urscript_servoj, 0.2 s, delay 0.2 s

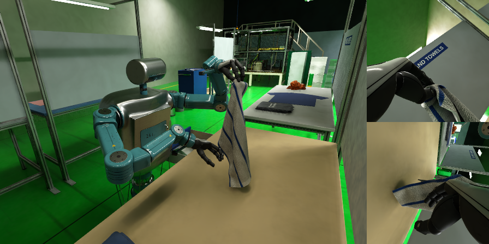R joints 84 31 -84 123 25 -61 -1, 522 2 963, 79 -6 -61, 8 100 0, 47, tips 15 16 124, 21 78 125, 4 78 125. L joints 91 29 -28 115 44 -82 33, 558 116 1311, 67 -31 -67, -61 28 -74, 0, tips 15 -39 124, 22 -53 127, 5 -54 124. Torso joints 249. Base. Camera 876 -701 1435, -57 75 -34, 80 59 -3
servoj([1.4590, 0.5333, -1.4598, 2.1507, 0.4335, -1.0665, -0.0184]) # right
rq_move(131) # right
set_thumb([0.015, 0.016, 0.124]) # right
set_index([0.021, 0.078, 0.125]) # right
set_middle([0.004, 0.078, 0.125]) # right
servoj([1.5954, 0.5032, -0.4914, 2.0082, 0.7657, -1.4373, 0.5780]) # left
rq_move(255) # left
set_thumb([0.015, -0.039, 0.124]) # left
set_index([0.022, -0.053, 0.127]) # left
set_middle([0.005, -0.054, 0.124]) # left
set_torso([0.249])
set_base([0.000, 0.000, 0.0000])

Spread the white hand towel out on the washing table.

servoj([1.4677, 0.5540, -1.5129, 2.2983, 0.4635, -0.9945, -0.0678]) # right
servoj([1.5924, 0.5041, -0.4919, 2.0095, 0.7646, -1.4355, 0.5778]) # left
set_thumb([0.020, -0.076, 0.104]) # left
set_index([0.018, -0.024, 0.111]) # left
set_middle([0.005, -0.044, 0.119]) # left
set_torso([0.250])
